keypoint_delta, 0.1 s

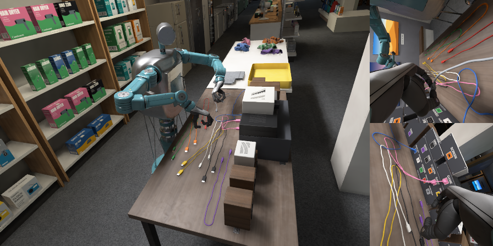R 26 665 1005, 4 96 -27, 99 0 14, 18, tips 17 24 106, 17 70 108, 6 43 74. L 176 692 1355, 39 78 -50, 80 -1 60, 1, tips 18 -35 106, 20 -57 109, 7 -45 63. Base. Camera 830, -6 52 85, 99 12 0

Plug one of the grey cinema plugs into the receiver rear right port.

R500500500505500500496500499t500500500i500499500m500500500 L490475458518501523530501523t501486492i501514490m500500500
